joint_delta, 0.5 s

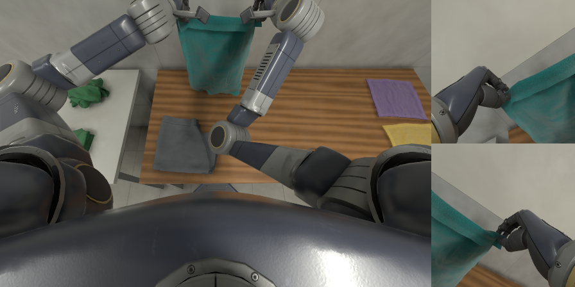R joints -41 56 50 99 -14 -66 -29, 651 -137 1239, 57 8 -82, 82 4 57, 1, tips 13 39 124, 26 53 125, 4 56 128, -13 50 123, -28 49 109. L joints 35 82 -79 98 21 -62 68, 650 97 1238, 57 -9 -82, -82 4 -57, 1, tips 18 -37 125, 23 -54 127, 5 -53 125, -13 -47 122, -27 -49 109. Torso joints 709. Base. Head 0 69. Camera 91 1 1544, 36 0 -93, 0 -100 0

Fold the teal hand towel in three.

R498491503501507506500499t506532484i494484493m501485493r501498499l500500500 L502492495502490503504499t501466483i496523490m500508495r500499500l500499500 T552 B500500500 E500499
